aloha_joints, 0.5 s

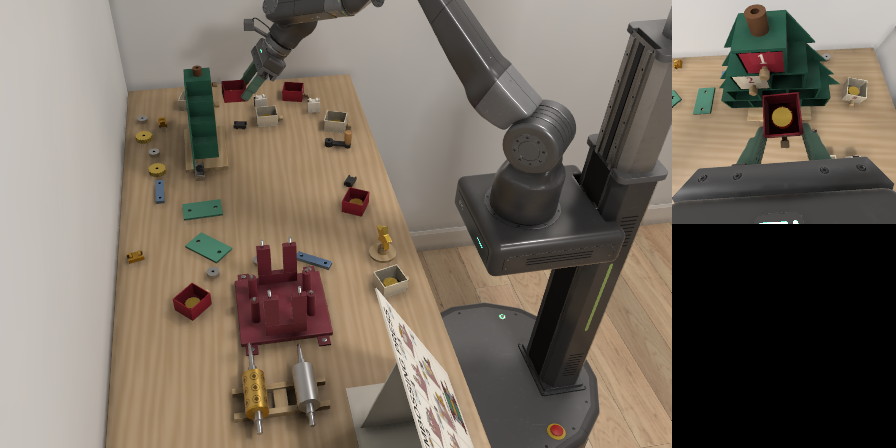R joints 43 56 56 38 47 -68, 625 -458 157, 62 5 -79, 6 -100 -1, 49. Torso joints 487. Base. Camera 703 1091 1097, -15 -73 -67, -98 18 2
[0.750, 0.975, 0.970, 0.668, 0.824, -1.183, 0.45, 0.487, 0.000, 0.000, 0.000]

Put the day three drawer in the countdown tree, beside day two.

[0.747, 1.006, 0.912, 0.697, 0.831, -1.200, 0.41, 0.487, 0.000, 0.000, 0.000]
